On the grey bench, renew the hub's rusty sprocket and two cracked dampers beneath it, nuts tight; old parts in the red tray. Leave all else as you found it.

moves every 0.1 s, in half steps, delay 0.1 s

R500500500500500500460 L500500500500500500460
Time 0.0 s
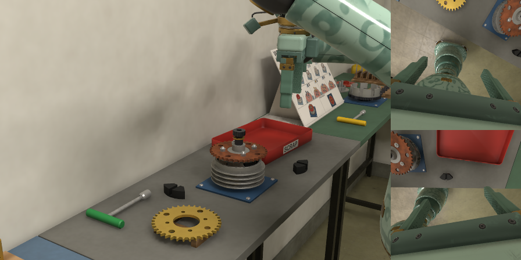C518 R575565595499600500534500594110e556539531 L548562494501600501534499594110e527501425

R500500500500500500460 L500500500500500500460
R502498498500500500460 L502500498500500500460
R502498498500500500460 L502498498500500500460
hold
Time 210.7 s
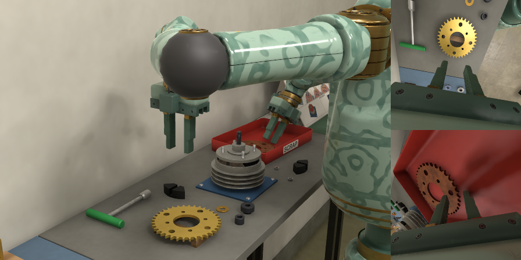C518 R558632630454583469569555547030e649561629 L492587491500600501582501443034e499529418

hold
hold
hold
R509482506
R518464511
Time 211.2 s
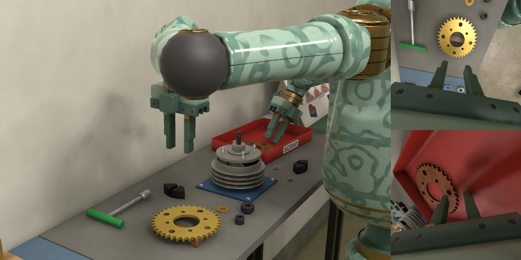C518 R559632630454583469569555547030e650561629 L492587491500600501582501443034e499529418

R524456516
R519456507504496501516
R500448474518474501500
R478438436534448502500
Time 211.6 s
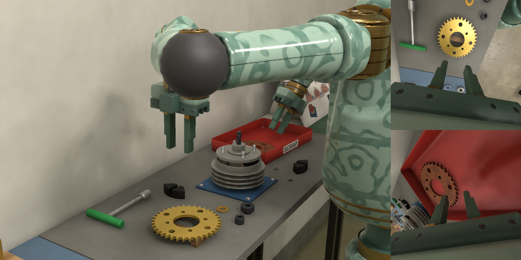C518 R562625633454583470569555547031e654555631 L492587491500600501582501443034e499529418

R463438407540434503500
R455444395540432501500
R449448392538432500500
R447452392535432498500
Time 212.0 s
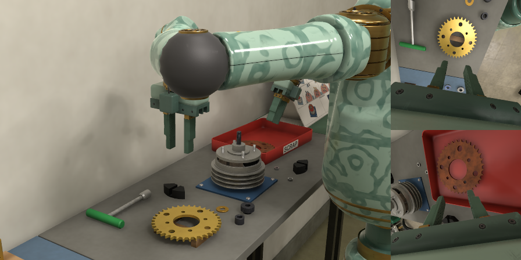C518 R556611615465591476538537585046e648555632 L492587491500600501582501443034e499529418

R445454390533430495500
R445454390529428495500
R445456390528426492500
R446458388526426490500
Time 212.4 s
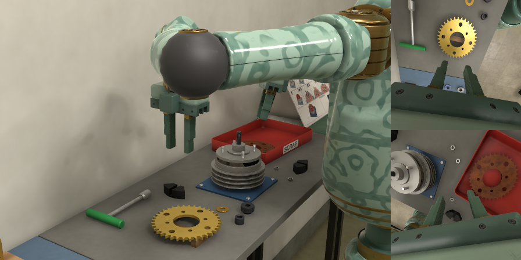C518 R544601592477596485491513599046e622559632 L492587491500600501582501443034e499529418

R446460388522426489500
R445464390520426487500
R450478396518426487500
R458492410514430486500e398486416
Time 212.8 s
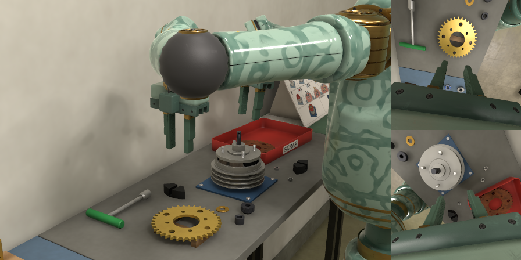C518 R533593568491599495440499580046e589552621 L492587491500600501582501443034e499529418

R477510445508456491500
R493524481
R500524500
R502516502
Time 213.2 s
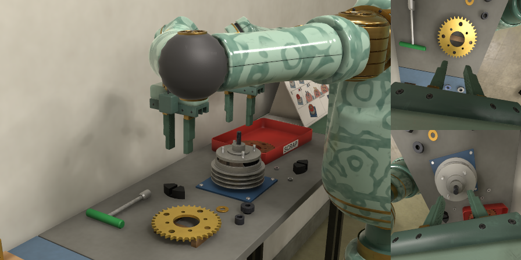C518 R527594556499600501417499556046e575551609 L492587490500600501582501443034e499529418

R500508500500500500500
hold
hold
hold
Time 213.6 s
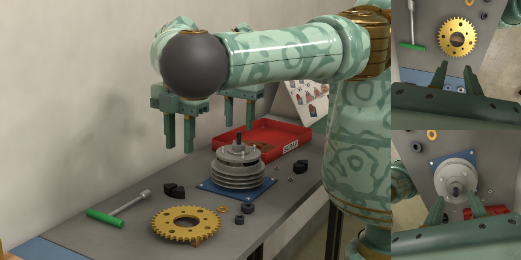C518 R527597556499600500417499556046e575553609 L492587491500600502582501443034e499529418

R502498500
hold
R502502500
R502512502
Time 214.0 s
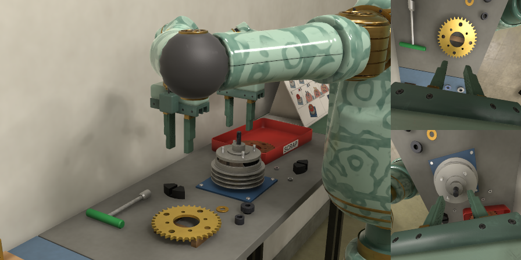C518 R527597556499600500417499556046e575553609 L492587491500600501582501443034e499529418

R502524502
R500540500
R500550498
R500552498
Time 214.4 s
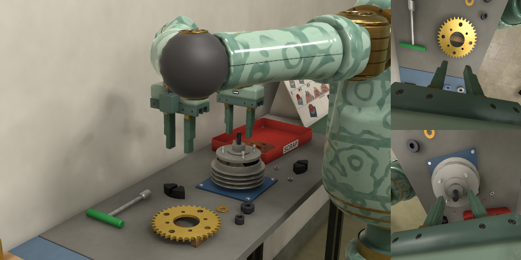C518 R527603556500600500417500556046e577557609 L492587491500600501582501443034e499529418

R502542500e514538490
R502524500
R500510500
hold
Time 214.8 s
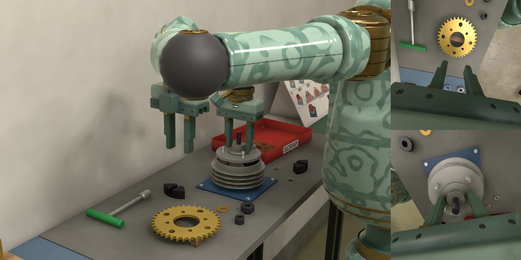C518 R527611556499600500417499556046e579564607 L492587491500600501582501443034e499529418

R500500500500500500460
R502500500500500500460
R502500500500500500460
hold
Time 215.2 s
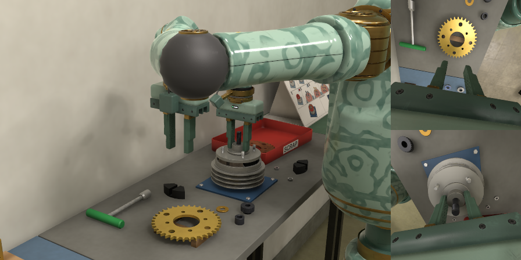C518 R527611556499600500417499556033e579564606 L492587491500600502582501443034e499529418

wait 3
R502470500
R502440500
R500424500
R500422500
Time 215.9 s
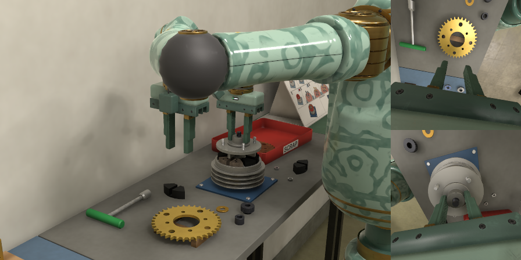C518 R527604556499600500417499556033e578560608 L492587491500600501582501443034e499529418

R500422500
R505430505e494452513
R536452528
R568478554
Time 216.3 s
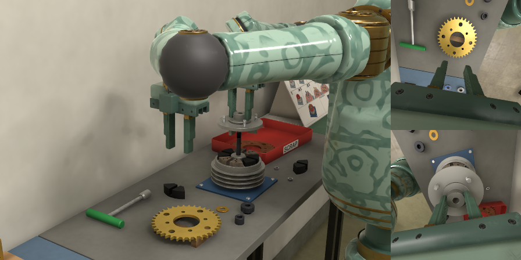C518 R528589557499600500417499556033e575548611 L492587491500600502582501443034e499529418

R589502574
R596516579e604520572
R598526579
R599532577
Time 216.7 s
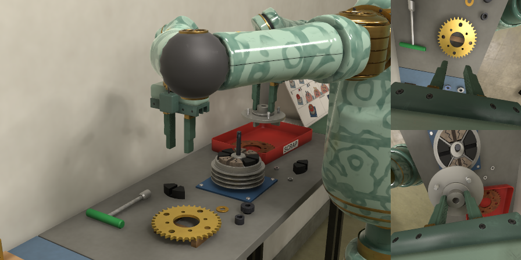C518 R544590571499600500417499556033e591548625 L492587491500600502582501443034e499529418

R597536577500500500500
R597538577
R597542577
R595546575
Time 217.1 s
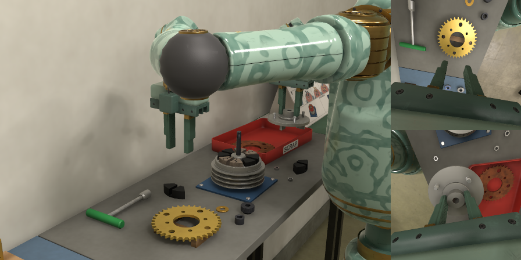C518 R566598589498600499417499556033e619553634 L492587491500600502582501443034e499529418

R591552572
R586556569
R571562559
R554568543
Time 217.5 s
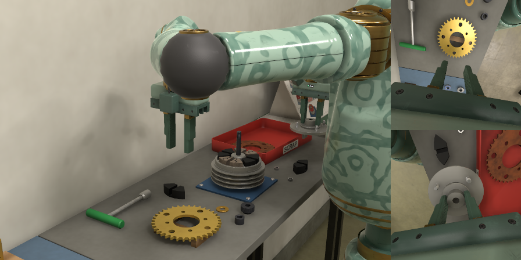C518 R583609602498600499417499556033e649550634 L492587491500600502582501443034e499529418

R531564523
R511552506
R500540498
R500530498
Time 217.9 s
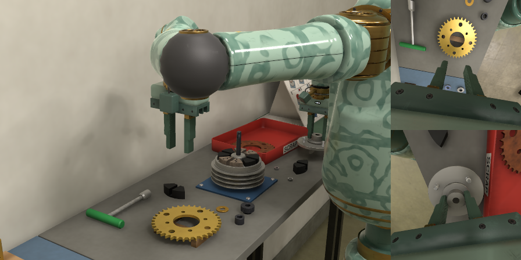C518 R590623608499600500417499556033e657550631 L492587491500600501582501443034e499529418

R500522498
R500512500
R500504500
hold
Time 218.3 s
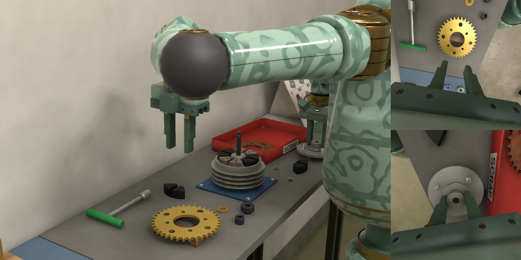C518 R590629608499600500417499556033e657552631 L492587491500600501582501443034e499529418

hold
R500500498500500500500
R500504498
R500498500
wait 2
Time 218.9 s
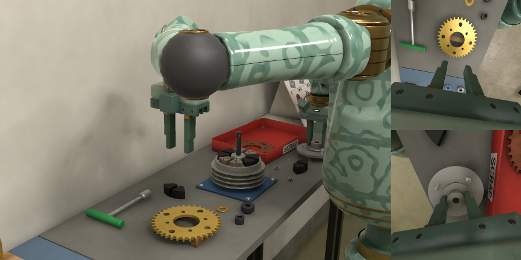C518 R590629608499600500417499556033e656553631 L492587491500600501582501443034e499529418

hold
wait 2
R500500498500500500512
hold
hold
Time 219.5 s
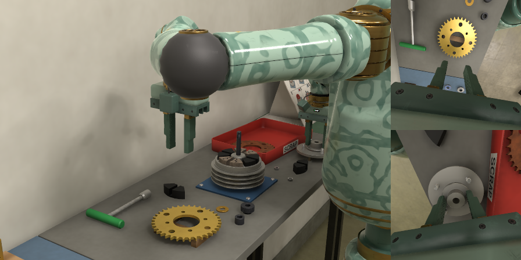C518 R590629608499600500417499556045e656553631 L492587491500600501582501443034e499529418

hold
R502498500
R502484500
R500464500
R500452500
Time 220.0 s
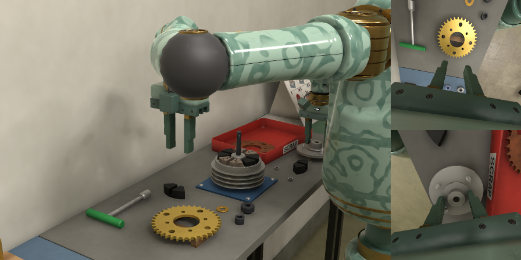C518 R590626608499600500417499556045e657552631 L492587491500600501582501443034e499529418

R500450498500500500533
R478448484
R449444463
R424446445
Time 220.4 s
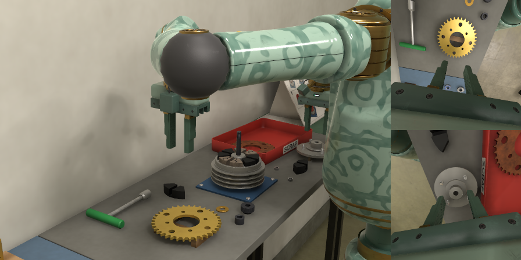C518 R587615606499600500417499556045e656549632 L492587491500600501582501443034e499529418

R412452435
R406460430
R404462429
R402466429
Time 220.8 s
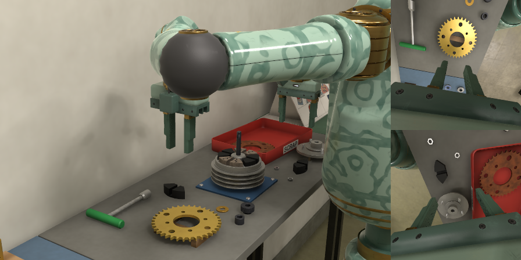C518 R568606592499600500417499556078e632557634 L492587491500600501582501443034e499529418

R403470427
R403472425
R403476427
R408488432e400500445
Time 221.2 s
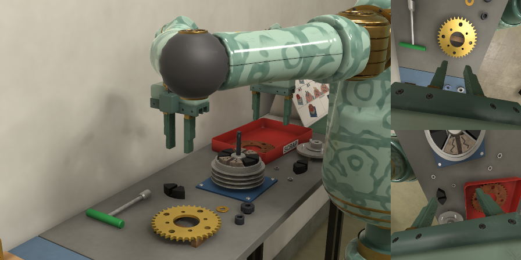C518 R548599577500600501417499556078e603555628 L492587491500600501582501443034e499529418

R421504438e420514442
R448524459
R478542484
R498546500
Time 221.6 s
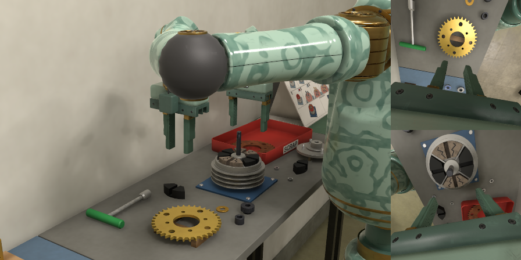C518 R533601566500600501417500556078e585556617 L492587491500600501582501443034e499529418

R504540503
R502528500
R500520500
R500510500
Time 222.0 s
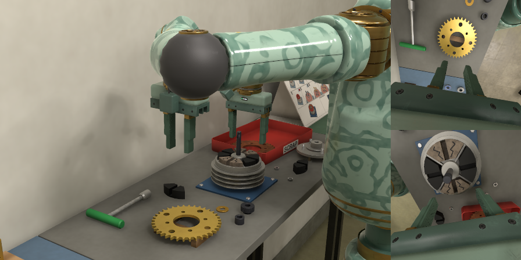C518 R533609566499600500417499556078e587562615 L492587491500600501582501443034e499529418

hold
hold
R502508498
R502516498
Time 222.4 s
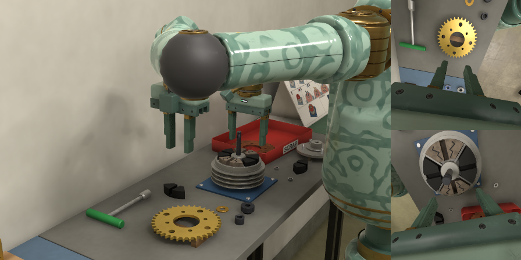C518 R533610566499600500417499556078e587563615 L492587491500600501582501443034e499529418

R502528500
R502536500500498500500
R502530500
R500516500e508516491
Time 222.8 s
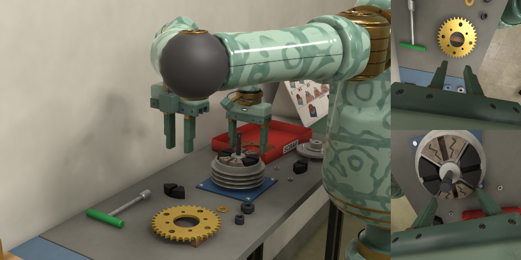C518 R533617566499600500417499555078e589567614 L492587491500600501582501443034e499529418

hold
R500500500500500500481
hold
hold
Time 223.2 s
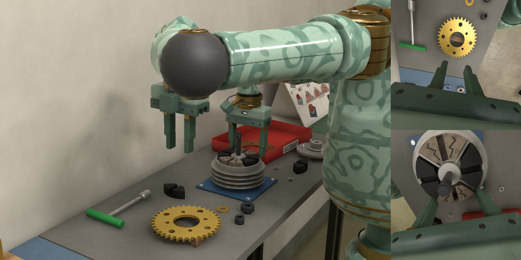C518 R533618566500600500416500555069e589569612 L492587491500600501582501443034e499529418

hold
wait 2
R500488500
R500478500
R500468500
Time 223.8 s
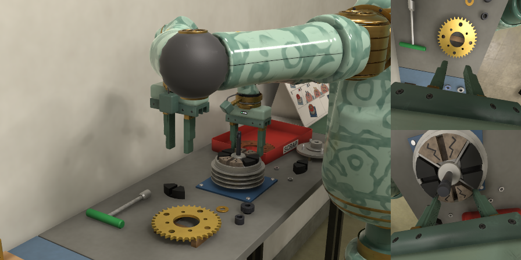C518 R533617566500600500416500555066e589569613 L492587491500600501582501443034e499529418

R502464500
R502470500
R505474507
R521480542500502500500
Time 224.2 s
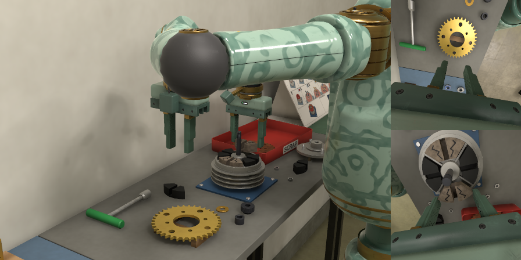C518 R533611566499600500417499555066e588565614 L492587491500600502582501443034e499529418

R539486582500504500500e564492551
R555498607500506500500e590500556
R560510615
R560518617500504498500
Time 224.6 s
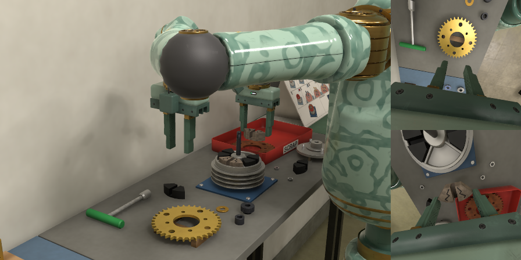C518 R542609584499600500418499558066e600563623 L492587491500600501582501443034e499529418

R560522617500506498500
R558524617502506500500
R558524617502504500500
R559526619500504500500
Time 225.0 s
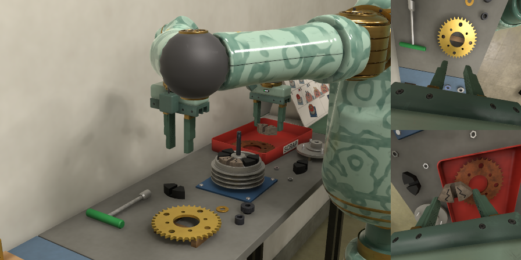C518 R554614609499600500420499560066e622561631 L492587491500600502582501443034e499529418

R558526615500506500500
R552522604e560492502
R544520588502504500500
R534516566502504500500
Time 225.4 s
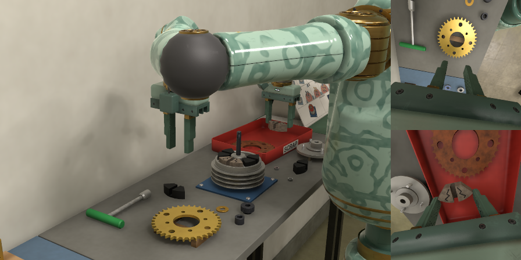C518 R566619632499600499422500563066e638559633 L492587491500600501582501443034e499529418

R523510544502504500500
R513504522
R505500507500502500500
hold
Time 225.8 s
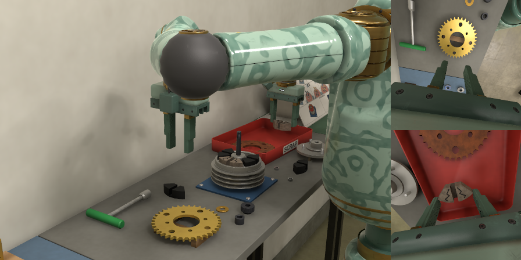C518 R570621641499600500424499565066e643558633 L492587491500600501582501443034e499529418

hold
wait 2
R498500498
hold
hold
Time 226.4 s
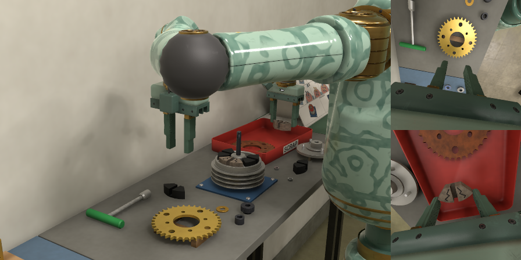C518 R570621640499600500424499565066e642558633 L492587491500600501582501443034e499529418

hold
R498508502
R496520501
R498530500
R500532500
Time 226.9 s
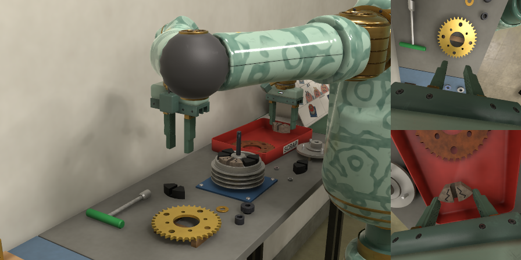C518 R569624641499600500424499565066e642559632 L492587491500600501582501443034e499529418

R500534500
R500532498
R500524500
R500512500
